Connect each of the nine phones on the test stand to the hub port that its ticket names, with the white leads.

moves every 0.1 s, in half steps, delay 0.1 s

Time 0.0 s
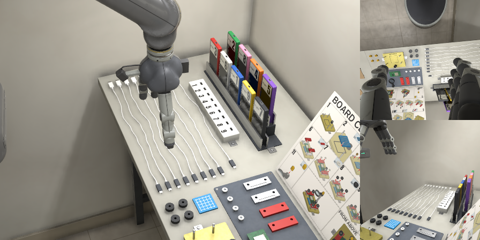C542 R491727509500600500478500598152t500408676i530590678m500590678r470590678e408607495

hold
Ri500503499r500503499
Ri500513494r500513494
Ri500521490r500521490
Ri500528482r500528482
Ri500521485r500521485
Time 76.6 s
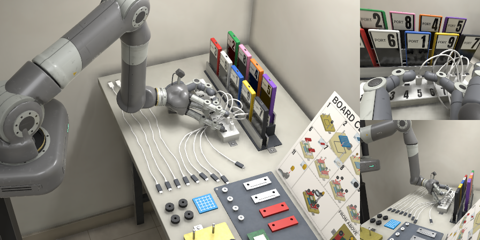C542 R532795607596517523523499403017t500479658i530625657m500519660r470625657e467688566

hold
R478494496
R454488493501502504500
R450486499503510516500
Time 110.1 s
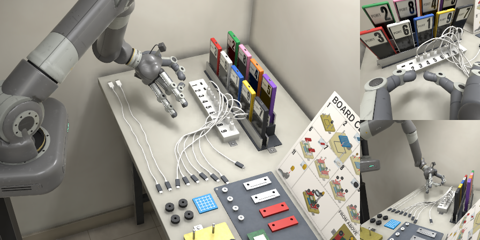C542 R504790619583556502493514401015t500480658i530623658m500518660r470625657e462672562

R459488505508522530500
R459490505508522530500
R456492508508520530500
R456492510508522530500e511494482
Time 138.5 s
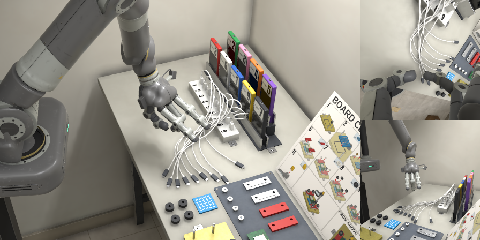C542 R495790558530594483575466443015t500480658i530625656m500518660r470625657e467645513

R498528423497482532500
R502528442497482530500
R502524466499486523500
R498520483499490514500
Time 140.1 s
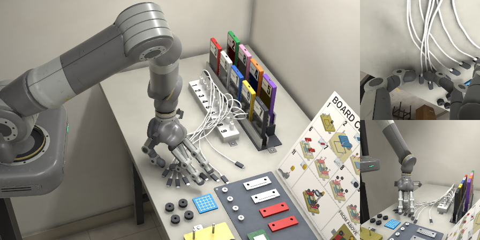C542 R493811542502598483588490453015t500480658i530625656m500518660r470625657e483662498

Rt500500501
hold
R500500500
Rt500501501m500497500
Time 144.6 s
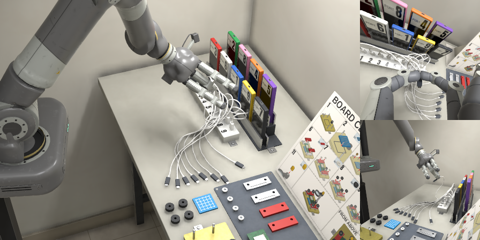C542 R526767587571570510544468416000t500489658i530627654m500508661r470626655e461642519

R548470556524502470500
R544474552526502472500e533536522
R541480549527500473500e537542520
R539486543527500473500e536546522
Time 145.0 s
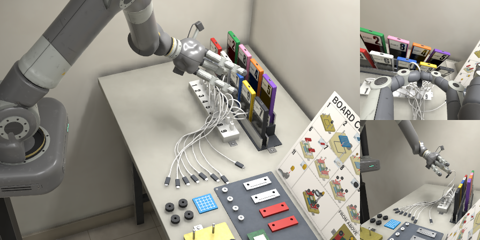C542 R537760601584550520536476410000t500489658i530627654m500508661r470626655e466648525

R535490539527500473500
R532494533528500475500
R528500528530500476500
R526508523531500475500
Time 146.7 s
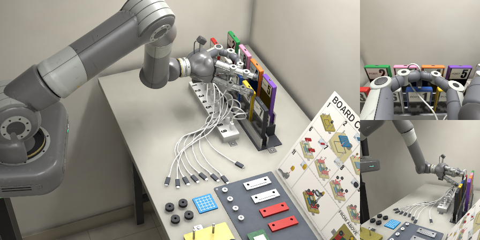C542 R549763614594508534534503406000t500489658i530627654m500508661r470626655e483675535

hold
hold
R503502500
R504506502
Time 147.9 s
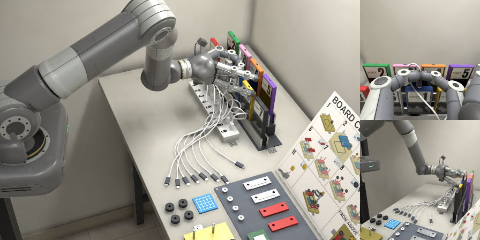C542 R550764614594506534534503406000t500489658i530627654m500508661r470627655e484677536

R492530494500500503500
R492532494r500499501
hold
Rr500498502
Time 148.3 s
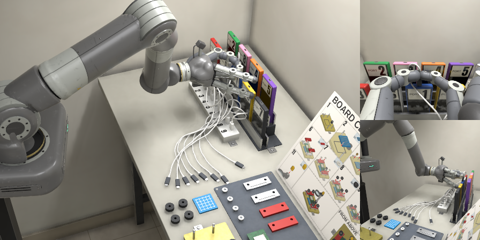C542 R549765613594505534534503406000t500489658i530627655m500508661r470627655e485679536

R496526496r500497503
hold
R496524496t500498499i500498502m500494495r500498502
R499512499t500490500m500511498r500498502
R500500500t500488500m500513498r500498502
R500494503t500489500m500515499
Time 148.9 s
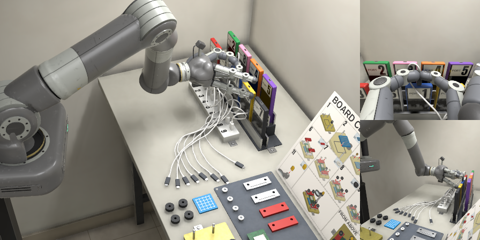C542 R549766613594506534534503406000t500486658i530626656m500509660r470626656e485678536

R499494501m500506501r500499500
R489496497t500500499m500500501r500498502
R483500493t500503500m500497501
R486500494r500500499
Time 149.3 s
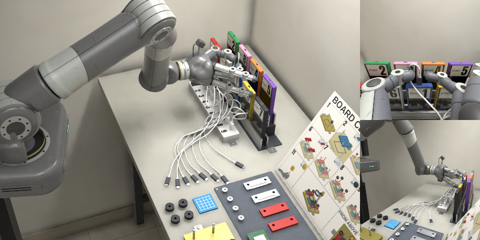C542 R548765613594507534534503406021t500477658i530625657m500521660r470624657e484677536

Rm500498500
hold
Rr500505496
R496500498r500505496
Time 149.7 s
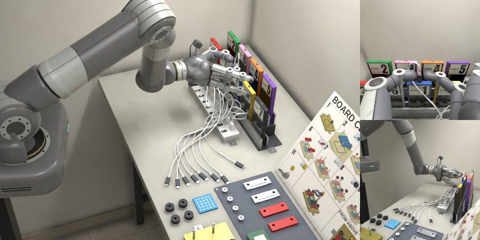C542 R546765612594507534534503406015t500480658i530625657m500518660r470620661e484676535

R478496490
R457492479
R441490464497498503500
R436492456494496508500
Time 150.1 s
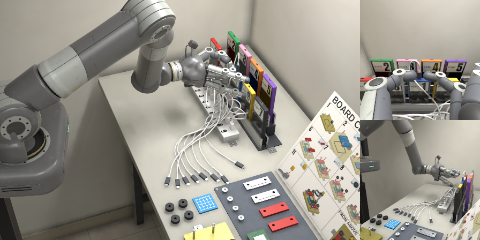C542 R541764610594508534534503406015t500480658i530625657m500518660r470625657e483675535

R446496458489494515500
R459500464482490522500
R468504467479486524500
R469506466479486527500
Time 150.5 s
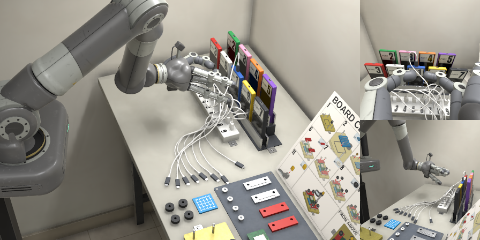C542 R529763601590521538539499408015t500480658i530625657m500518660r470625657e478663528

R469510466479484527500
R471512467477484526500
R472516466477484526500
R473520467479484527500
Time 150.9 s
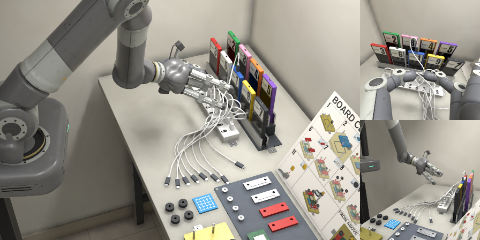C542 R522766594579544543550493414015t500480658i530625657m500518660r470625657e469648518

R474522465479484527500
R475522463480484526500
R475526460479482524500
R477528459479482524500
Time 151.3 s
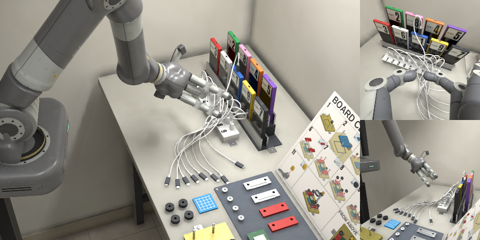C542 R516771586563564543562491422015t500480658i530625657m500518660r470625657e461640511

R477530456479482524500
R477530453479482524500
R479530449478482523500
R479528447476480521500
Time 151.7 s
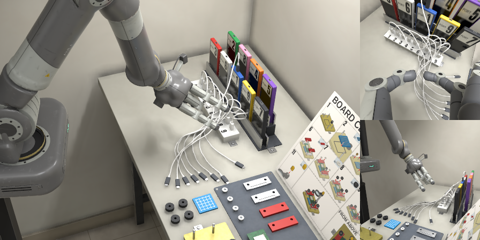C542 R510778577545580539574491433015t500480658i530625657m500518660r470625657e456636507

R477528442476480521500
R475528436475480520500
R475528431475480517500
R478526428474480516500
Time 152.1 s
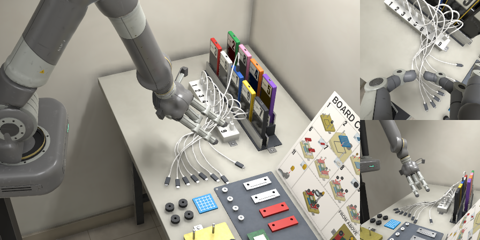C542 R504785563526592529585493447015t500480658i530625657m500518660r470625657e452634511

R478524425472480514500
R478522425471480513500
R478522428471480510500
R481524434468482507500
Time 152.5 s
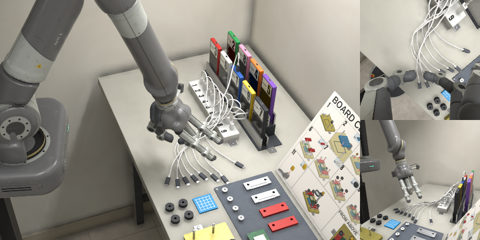C542 R499790547513598513592493462015t500480658i530625657m500518660r470625657e450634518

R484526444467482505500
R488528457467484503500
R493526474474488502500
R498522489482492500500
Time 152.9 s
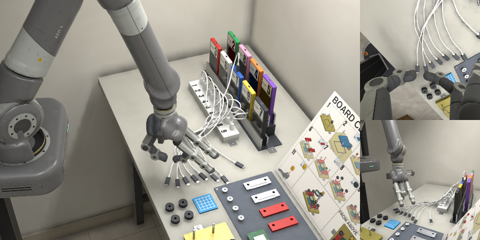C542 R495796533508599492597491477015t500480658i530625657m500518660r470625657e449637531

R499514496
R500506500
hold
hold
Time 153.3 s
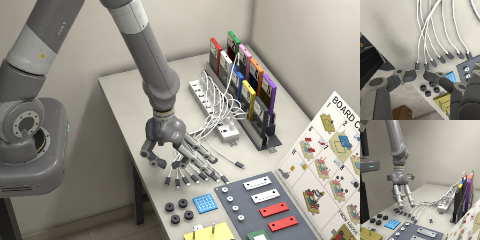C542 R495799532508599485598490481015t500480658i530625657m500518660r470625657e449641538

R498534510499506501500
R495566518499510501500
R496562514
R498536504
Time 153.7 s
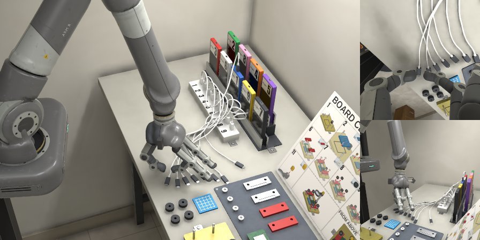C542 R494806533506598484597490478015t500480658i530625657m500518660r470625657e453646543

R497514497
hold
hold
R500502500
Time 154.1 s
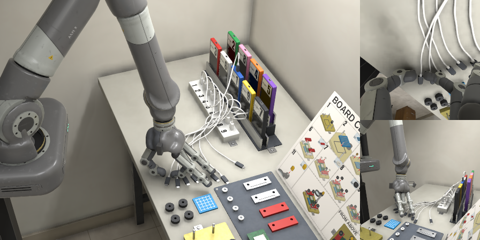C542 R494811534506598484597490477014t500480657i530625657m500518660r470625657e456650545

Rt500503500m500496500
Rt500504500m500495500
hold
Rt500503501m500495500
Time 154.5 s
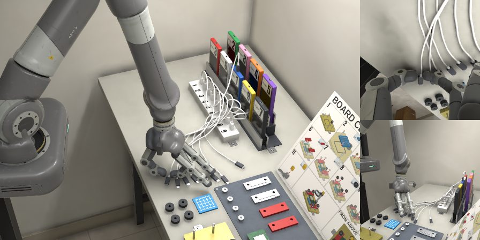C542 R494811534506598484597490477008t500483657i530625657m500514660r470625657e456650545

Rt500503501m500495500
Rt500503501m500495500
Rt500503501m500495500
Rt500504500
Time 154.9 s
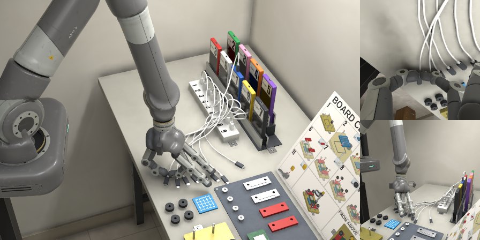C542 R494811534506598484597490477000t500486657i530625657m500509660r470625657e456650545

Rt500502499m500494497r500499501
Rt500511494i500497503m500482488r500496503
Rt500517488i500493506m500471478r500493506
Rt500520486i500491508m500468474r500493506
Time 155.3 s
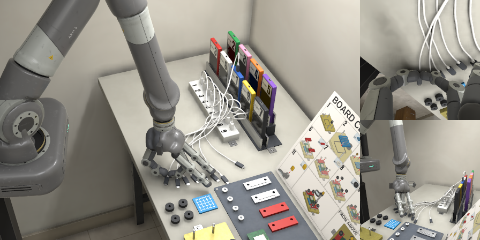C542 R494811534506598484597490477000t500488658i530623658m500508660r470623659e456650545

Ri500492507m500469475r500492506
Rt500518488i500492506m500472478r500492506
R500500500t500516490i500490507m500474481r500492506
Rt500517488i500506495m500472478r500506495
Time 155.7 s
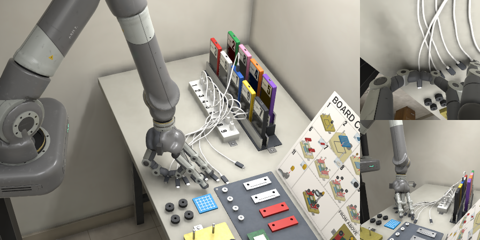C542 R494811534507598484597489477000t500488658i530617664m500507660r470614666e456650545

Ri500511490r500514489
Ri500515487
Ri500508492
Ri500503497
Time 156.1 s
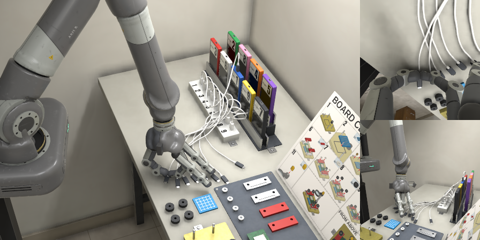C542 R494811534507598484597490477000t500488658i530625657m500507660r470625657e456650545

hold
Ri500501500
hold
hold
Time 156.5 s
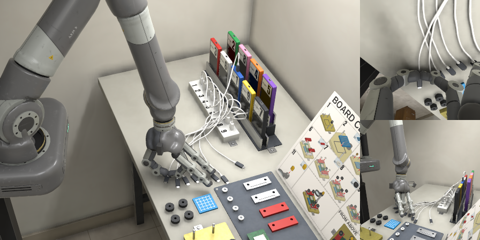C542 R494811534506598484597490477000t500488658i530624657m500507660r470626656e456650545

hold
R503482503504502496500
R504464510510504493500
R505452517519506491500
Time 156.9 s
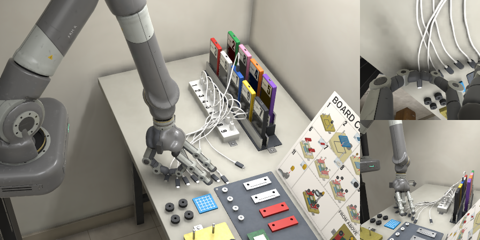C542 R495808535508599486596489476000t500488658i530625656m500507660r470626656e455648544

R509448527526510487500
R514442539529512485500
R516438550531512483500
R517434560531512483500
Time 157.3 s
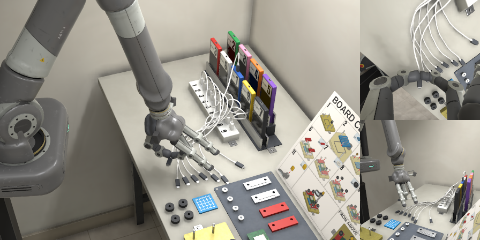C542 R497796543518598504593484466000t500488658i530625656m500507660r470626656e450638530

R521432568529512485500
R522432572528512486500
R523436576528512486500
R524438578526512487500
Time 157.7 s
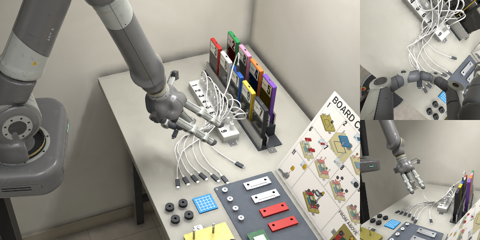C542 R502781558531592522587482454000t500488658i530625656m500507660r470626656e443630517

R524440578523512487500
R524442581523512487500
R526444582523512487500
R530446581521512487500
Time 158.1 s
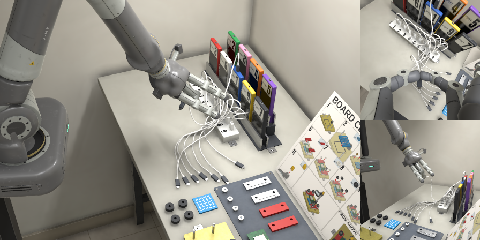C542 R508768576543584534580483443000t500488658i530625656m500507660r470626656e438628515

R528448582519512485500
R531450585519514485500
R534454585519514485500
R537460585519514483500
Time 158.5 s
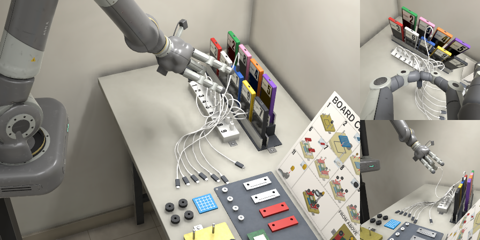C542 R515756595555573541572484432000t500488658i530625656m500507660r470626656e435628520

R537462585519514483500
R539466586518516481500
R544470587517516480500
R548478589518516478500
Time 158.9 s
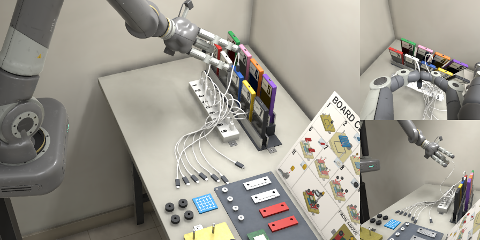C542 R524748614568559543561485422000t500488658i530625656m500507660r470626656e437632530

R549484588518518475500e524548578
R551492583517520474500
R548500580518520473500
R549508572517518471500
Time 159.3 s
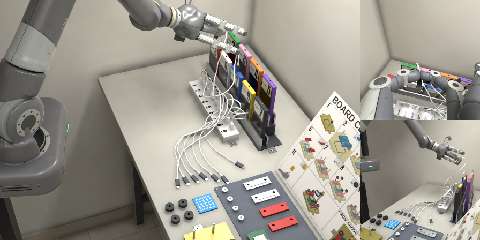C542 R536744633583541538547487413000t500488658i530625656m500507660r470626656e442642547

R546512563513518470500
R538516552514518468500
R530520543513516470500
R523520528510512475500
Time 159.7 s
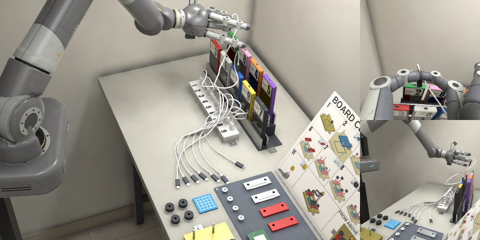C542 R545746646594518529531488406000t500488658i530625656m500507660r470626656e447660564

R515518516507506483500
R507510505503502492500
hold
hold
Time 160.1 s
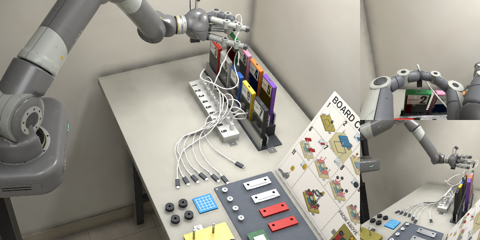C542 R548749649597507525526488404000t500488658i530625656m500507660r470626656e448672573

R500500500
hold
hold
R500510500
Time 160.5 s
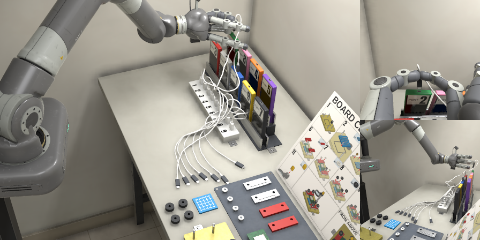C542 R548749649597507525526488404000t500488658i530625656m500507660r470626656e448672573

R501518499500502500500
R501514499
hold
hold
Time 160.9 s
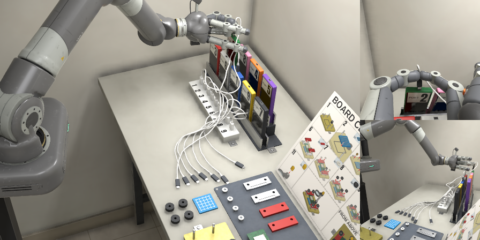C542 R548752649597507524525488404000t500488658i530625656m500507660r470626656e448674574

hold
hold
R503504500
R504506499
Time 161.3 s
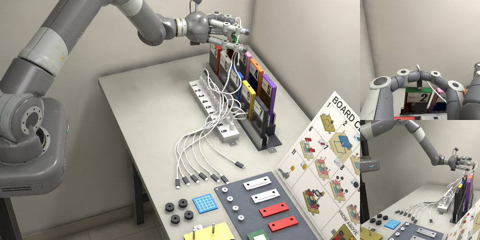C542 R548752649597507524525488404000t500488658i530625656m500507660r470626656e448674574

R506506500
R504506502i500497503
R501508499
R500510497
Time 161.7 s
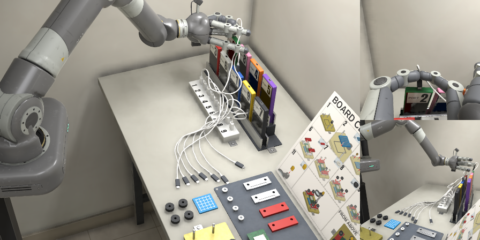C542 R549753649597507524525488404000t500488658i530624657m500507660r470626656e449676574

R497512494i500500501
R492516491i500501499
R489522488i500502498
R489530488
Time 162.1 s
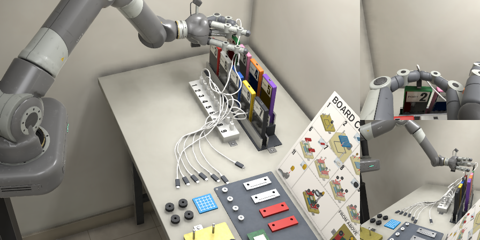C542 R548753649597506525525489404000t500488658i530623659m500507661r470626656e449676574

R491534490
R492536491
hold
hold
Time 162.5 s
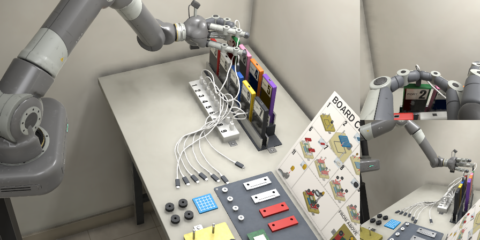C542 R548754648597504525525489404000t500488658i530622660m500507661r470626656e449677575

hold
R499518496t500493500i500504496m500509499r500499501
R500502497t500490499m500513499
R499498499492500500500t500489500m500515499r500498501
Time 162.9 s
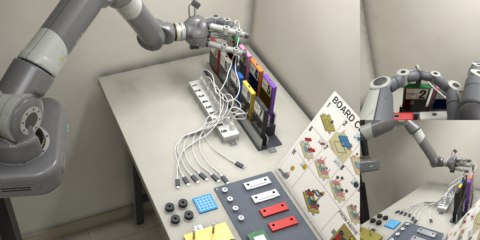C542 R548754647597506525525489404000t500487658i530622659m500508659r470625657e449676574

R499496499488500495500t500490500m500511501
R490498495488500495500t500498501m500502501
R482498492489500497500t500501500m500498501r500501499
R486498494t500503500m500497500
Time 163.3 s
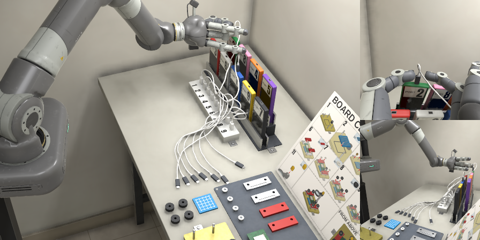C542 R546754647597506524525480405020t500477658i530622659m500521660r470623658e447675574

hold
R500500500r500501500
Rm500499500
hold
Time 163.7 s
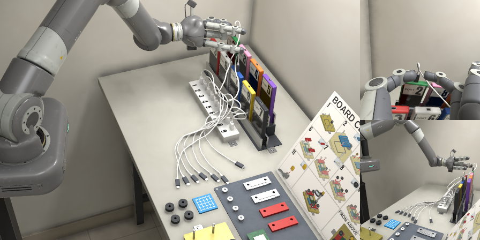C542 R545754646597506524525479405015t500480658i530622659m500518660r470625656e447674574

hold
R477494507
R453488513
R426480510
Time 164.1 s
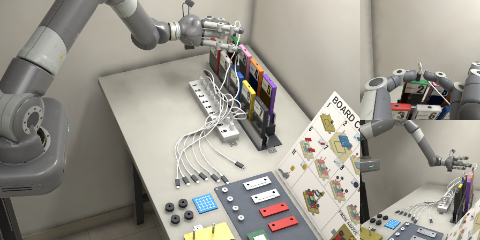C542 R541753647597506524525479406015t500480658i530622659m500518660r470625657e446673575

R414476500499500501500
R421478485493496507500
R439484471488492514500
R460492458483490520500
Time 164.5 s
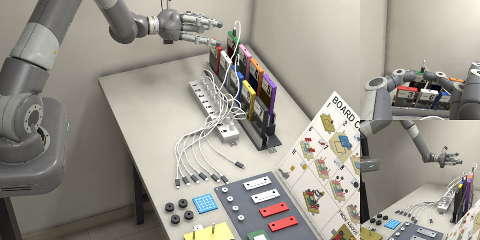C542 R524749646596510527528476407015t500480658i530622659m500518660r470625657e438665573

R471498453479486524500
R480502445477484526500
R483504437479484524500
R487510429479484524500
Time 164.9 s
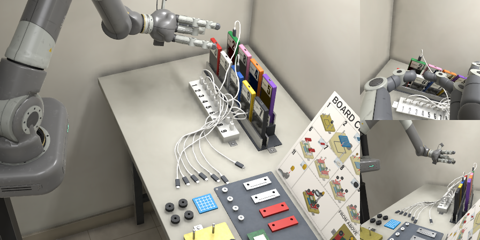C542 R518749635589531534543469415015t500480658i530622659m500518660r470625657e436649560

R490514423479484524500
R494518416479484524500
R498522411476482524500
R498528405476482524500
